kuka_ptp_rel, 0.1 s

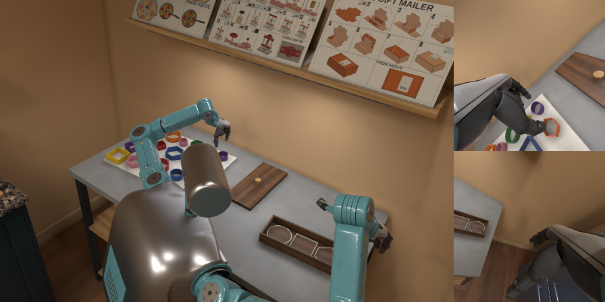R joints 145 63 -67 97 95 -115 35, 436 -363 390, 0 0 -100, 100 0 0, 96, tips 15 -12 123, 21 106 124, 4 106 125. L joints 127 88 -87 105 73 -86 40, 498 521 177, -1 -1 -100, -90 -44 1, 39, tips 15 -10 124, 16 -83 126, 6 -44 74. Torso joints 168. Base. Camera -190 -759 1110, 40 72 -56, 89 -45 6

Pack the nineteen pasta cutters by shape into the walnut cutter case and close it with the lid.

L: PTP_REL {A1 -1.63, A2 0.50, A3 -0.53, A4 -3.04, A5 -0.77, A6 2.66, A7 -1.51}
L: GRIP(39.1)
